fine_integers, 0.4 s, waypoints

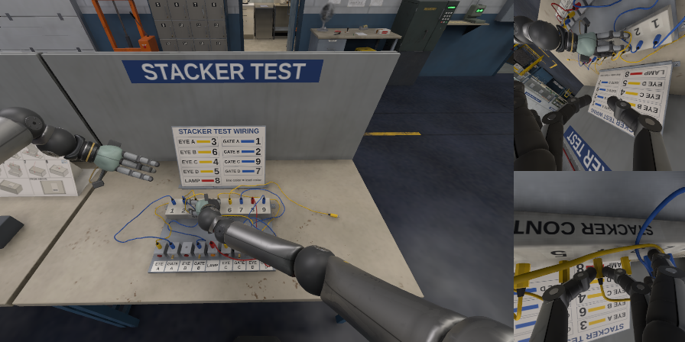R 654 218 76, 74 27 -61, -29 95 7, 6, tips 0 -13 144, 23 78 145, 0 11 146, -23 78 145. L 613 365 315, 22 -72 -65, 61 62 -49, 23, tips 0 21 145, 23 -102 129, 0 -19 147, -23 -99 133. Base. Head 0 45. Camera 135 2 790, 71 0 -71, 0 -100 0
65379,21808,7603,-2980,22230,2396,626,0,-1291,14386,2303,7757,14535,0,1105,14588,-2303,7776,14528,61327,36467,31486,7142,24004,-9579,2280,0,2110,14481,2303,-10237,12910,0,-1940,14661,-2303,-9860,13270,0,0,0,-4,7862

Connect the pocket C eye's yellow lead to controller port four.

65471,21801,6661,-3011,22291,2337,34,0,944,13232,2303,7725,14507,0,-2394,12395,-2303,7735,14506,61403,36476,31437,7143,24014,-9556,2292,0,2097,14471,2303,-10220,12945,0,-1952,14659,-2303,-10204,12927,15,35,2,-1,7865
